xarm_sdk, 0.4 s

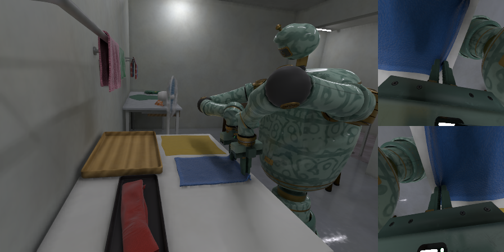R 286 -75 21, -10 1 -99, 99 1 -10, 5. L 296 60 22, -11 -1 -99, -99 -1 11, 9. Base. Camera 693 702 386, -23 -94 -26, -97 22 6
right.set_servo_cartesian([286.2, -74.9, 21.3, -174.0, -0.8, 90.4])
right.set_gripper_position(37)
left.set_servo_cartesian([296.5, 59.8, 22.3, 173.6, -0.6, -89.3])
left.set_gripper_position(69)
base.move(0.0, 0.0, 0.0)

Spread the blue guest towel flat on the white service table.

right.set_servo_cartesian([294.7, -74.8, 31.0, -160.8, -1.0, 90.0])
right.set_gripper_position(26)
left.set_servo_cartesian([303.1, 59.3, 31.2, 160.4, -0.4, -89.1])
left.set_gripper_position(67)
base.move(0.0, -0.1, 0.0)
